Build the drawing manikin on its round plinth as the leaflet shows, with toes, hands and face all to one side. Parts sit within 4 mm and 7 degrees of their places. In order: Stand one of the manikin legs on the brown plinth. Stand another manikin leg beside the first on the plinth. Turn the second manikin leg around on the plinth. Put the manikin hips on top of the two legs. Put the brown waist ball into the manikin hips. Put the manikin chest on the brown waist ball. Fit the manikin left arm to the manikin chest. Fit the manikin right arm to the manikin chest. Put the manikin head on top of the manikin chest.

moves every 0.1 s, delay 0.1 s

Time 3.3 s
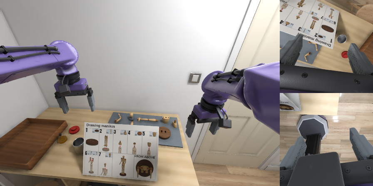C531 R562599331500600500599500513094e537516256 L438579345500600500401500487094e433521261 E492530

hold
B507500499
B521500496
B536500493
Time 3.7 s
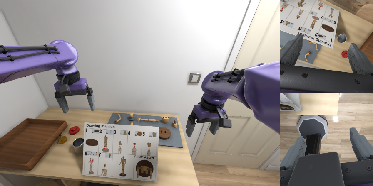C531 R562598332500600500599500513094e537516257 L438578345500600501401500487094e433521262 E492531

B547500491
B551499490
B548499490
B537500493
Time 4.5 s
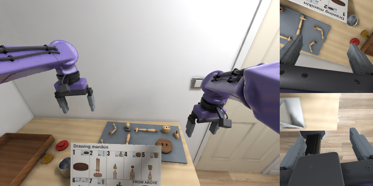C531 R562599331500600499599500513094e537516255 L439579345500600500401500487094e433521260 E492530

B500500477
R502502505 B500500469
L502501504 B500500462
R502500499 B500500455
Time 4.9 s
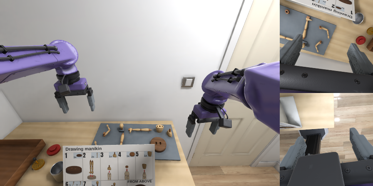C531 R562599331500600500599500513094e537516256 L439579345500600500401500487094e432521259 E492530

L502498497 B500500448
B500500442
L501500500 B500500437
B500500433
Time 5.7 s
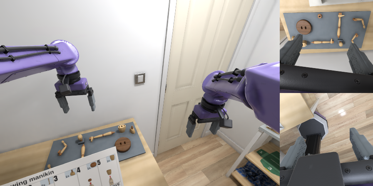C531 R562599331500600500599500513094e536516257 L439579345500600500401500487094e432521259 E492530

B500500417
B500500415
L500500500 B500500415
B500500416
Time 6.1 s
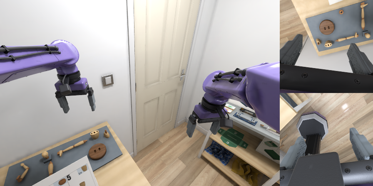C531 R562599331500600500599500513094e536516257 L439579345500600500401500487094e431521259 E492530

B500500418
B500500419
B500500422
B500500425
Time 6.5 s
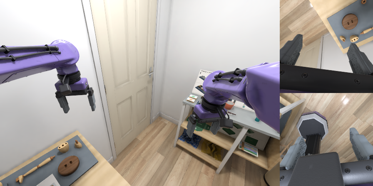C531 R562599331500600500599500513094e536516257 L439579345500600500401500487094e431521259 E492530

B500500430
B500500435
B500500440
R499500500 B500500445
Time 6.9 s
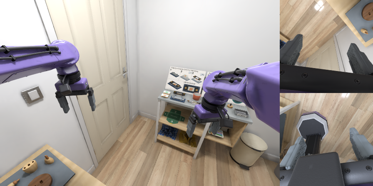C531 R562599331500600500599500513094e536516256 L439579345500600500401500487094e432521260 E492530

L499500499 B500500452
B500500459
R498499500 B500500466
B500500473
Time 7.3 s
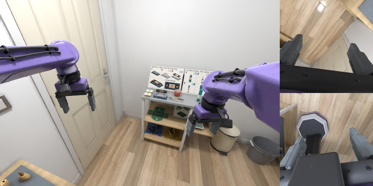C531 R562599331500600500599500513094e537516256 L439579345500600500401500487094e432521260 E492530

L498500499 B500500481
B500500489
R499500500
hold
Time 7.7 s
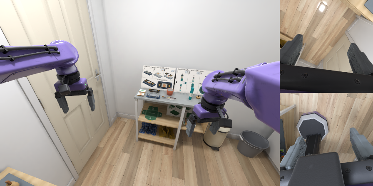C531 R562599331500600500599500513094e537516256 L439579345500600500401500487094e432521261 E492530

hold
hold
L500499500
hold
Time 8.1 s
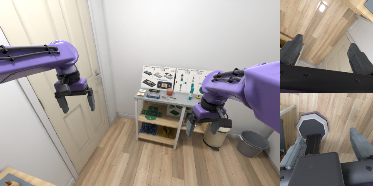C531 R562599331500600500599500513094e537516256 L439579345500600500401500487094e433521261 E492530

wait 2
E503501
E520505
E548511
E581519
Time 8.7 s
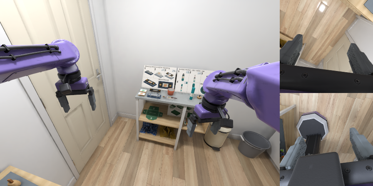C531 R564599330500600500599500511094e538516255 L441578346500600500401500489094e433521262 E494531

E611526
E634531
E647534
E648534
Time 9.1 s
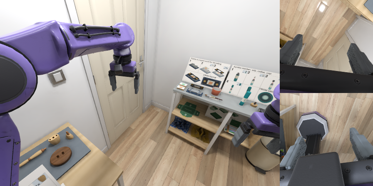C537 R600596296500600500595500470094e546514238 L494576360500600500405500530094e453518286 E517536

E637532
E616527
E585519
E550511
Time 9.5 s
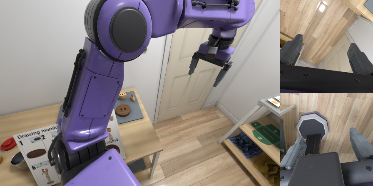C545 R621593228500600500561500421094e544510210 L570573341500600500439500579094e495515303 E552544

hold
hold
hold
hold
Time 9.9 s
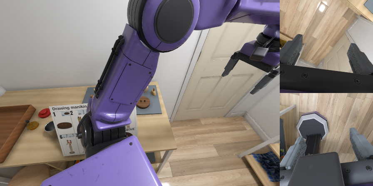C547 R619592208500600500547500412094e540510203 L588572327500600500453500588094e508514303 E562547

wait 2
L495504504500497500500
L489510510501492501500
L478519519502485501500
L469527527503479502500
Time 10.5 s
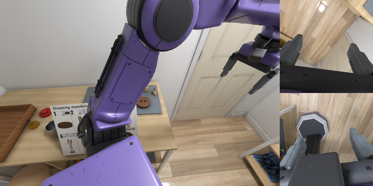C547 R619592207500600500547500412094e540510204 L587574329500600500449500586094e507514303 E562547

L462532532504475502500
L459534534505473502494
L458535535505473502500
L459535535505472502495
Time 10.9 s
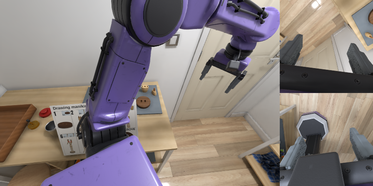C547 R619592207500600500547500412094e540510203 L574585340497600504426495567088e502511302 E562547

L459535534504472502500
L459535534505472502494
L458535534505472502500
L458535534505472502495
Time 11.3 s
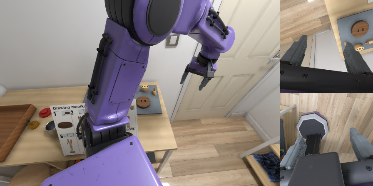C547 R619592207500600500547500412094e540510203 L558599353492599508407490535077e501511302 E562547

L458534534505471502500
L459534534505471502494
L459534534505472502500
L459535534505472502494
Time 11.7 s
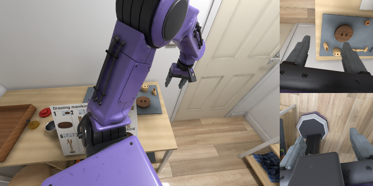C547 R619592207500600500547500412094e540510203 L542612366486599510401486498066e505514305 E562547

L458535534506472501500
L459535534506472501494
L459534534506472501500
L459535534505472502494
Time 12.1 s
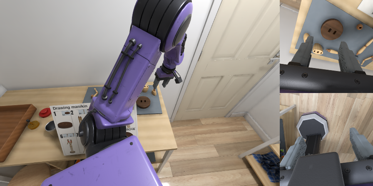C547 R619592207500600500547500412094e540510203 L527625379481598510409486461054e510520313 E562547

L459535534505473502500
L459535534506473502495
L459535534506473501500
L459535534506473501500
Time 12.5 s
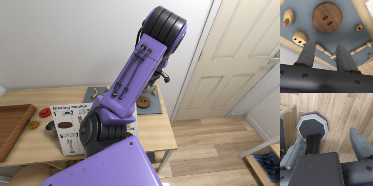C547 R619592207500600500547500412094e540510203 L511638392475597508430487430043e514530325 E562547

L459535534506473501500e493537536
L460535534505473502500
L460535534505473501500
L460535534506474501500
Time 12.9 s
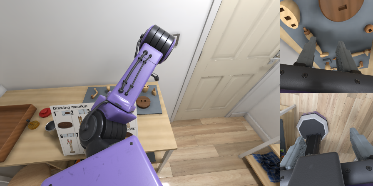C547 R619592207500600500547500412094e540510203 L495652405471596504459492409043e512544339 E562547

L461535533506475501500
L464533531505477501500
L472525524504482501500
L481516517503487500500
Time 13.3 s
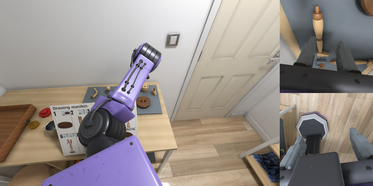C547 R619592207500600500547500412094e540510203 L480665417468595500492497400043e505562350 E562547

L492508508
L498503503
L501500500501500500500
hold
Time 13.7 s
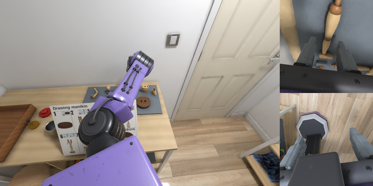C547 R619592207500600500547500412094e540510203 L475669421468595498503499400043e501570353 E562547

L500500500
hold
L499502500
L499504499
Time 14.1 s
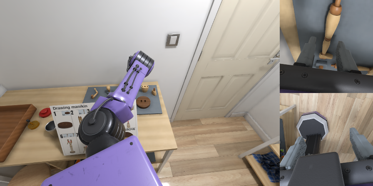C547 R619592207500600500547500412094e540510203 L475669421468595499503500400043e501570353 E562547

L497509499
L496513499
L495516498501500500500
L495515498
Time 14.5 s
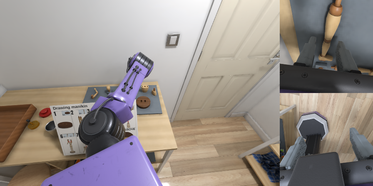C547 R619592207500600500547500412094e540510203 L474672421468595499503500400043e500572354 E562547

L495511498
L497507499
hold
hold
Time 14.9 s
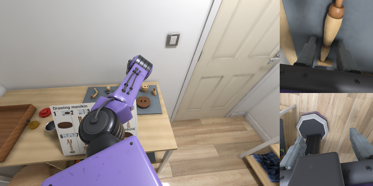C547 R619592207500600500547500412094e540510203 L473677420468595500503501400043e500575354 E562547

L500500500
L500500500500500500460
L500500500500500500460
L500500500500500500468
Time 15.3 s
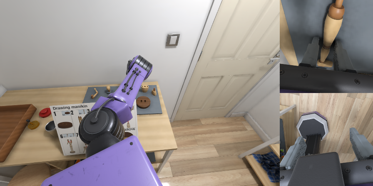C547 R619592207500600500547500412094e540510203 L473677420468595500503501400018e499575354 E562547

hold
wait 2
L500496500
L500491499500500499500
L502480498499498493500
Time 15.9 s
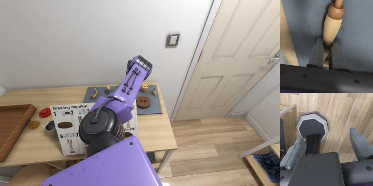C547 R619592207500600500547500412094e540510203 L473676420468595500503501400016e499575354 E562547

L505471495499497486500
L508466490498496478500
L511467484497496473500
L513469480497496470500
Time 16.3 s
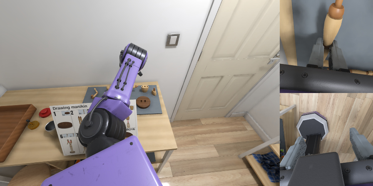C547 R619593207500600500547500412094e540510203 L475666418488599498507499400016e494562354 E562547

L515472479498496469500
L517474477499496469500
L518476476500497469500
L519477475501497469500e456482487
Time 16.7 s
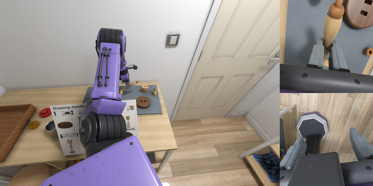C547 R619592207500600500547500412094e540510203 L481655410527596497510494401016e476547351 E562547

L520479474501497469500e465488489
L521480474502497469500e473492490
L521481475503496469500e476496492
L522483475504496469500e479501495
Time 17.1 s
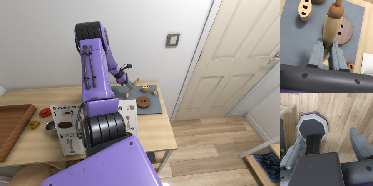C547 R619592207500600500547500412094e540510203 L488647401562578500511492401016e461540347 E562547

L524485474504497469500e482505498
L527489472506498469500e485511502
L529493470507498471500e489517506
L531502468507502478500e500519510
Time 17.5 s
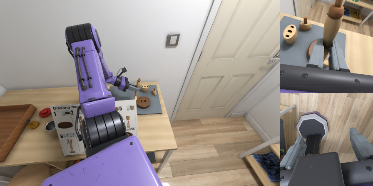C547 R619592207500600500547500412094e540510203 L498642391587548507512493401016e455542346 E562547

L532510467507507486500e511519513
L524513474505509495500e516514511
L514511483503508500500e515506507
L505506491501506502500
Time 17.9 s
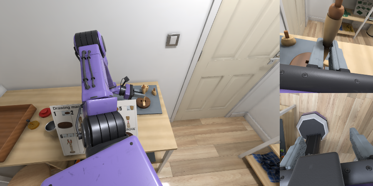C547 R619592207500600500547500412094e540510203 L508645380594533504504499400016e457548350 E562547

hold
hold
hold
hold
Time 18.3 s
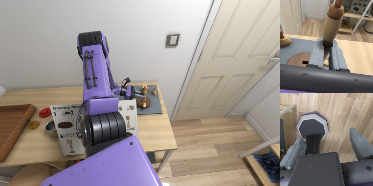C547 R619592207500600500547500412094e540510203 L509647378594534500500500400016e459549351 E562547

L501500502
L502500505e505501502
L502501509500499500500e507503503
L502501513e507504503
L502501516500499501500
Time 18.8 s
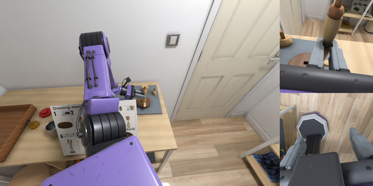C547 R619593207500600500547500412094e540510203 L509647380594534500500500400016e461549351 E562547

L503501517
L503501517
L502501516
L501501513
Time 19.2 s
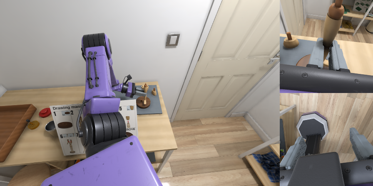C547 R619592207500600500547500412094e540510203 L510647386594535501501500400016e461551352 E562547

L501501508
L501502504
L501504501
L500505500
